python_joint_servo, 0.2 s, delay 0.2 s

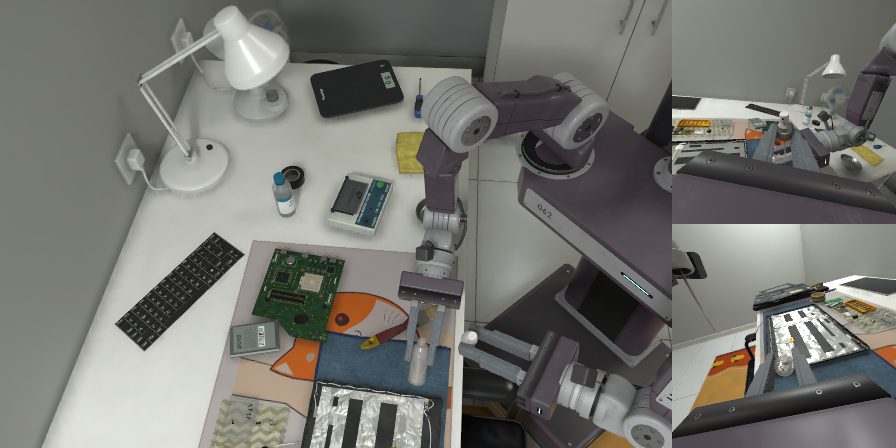R joints 6 55 130 136 72 -4, 506 -66 84, 72 59 -37, 64 -77 0, 28. L joints 11 41 119 95 78 20, 468 6 224, 34 -92 -18, -94 -35 0, 25. Torso joints 581. Camera 810 236 1109, -29 -50 -82, -80 59 -8
right.servo_j([0.106, 0.966, 2.268, 2.370, 1.251, -0.072])
right.gripper.move(0.028)
left.servo_j([0.197, 0.717, 2.078, 1.657, 1.353, 0.356])
left.gripper.move(0.025)
torso.move(0.581)

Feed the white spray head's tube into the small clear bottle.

right.servo_j([0.043, 0.828, 2.258, 2.386, 0.958, 0.039])
right.gripper.move(0.022)
left.servo_j([0.198, 0.718, 2.077, 1.656, 1.354, 0.356])
left.gripper.move(0.015)
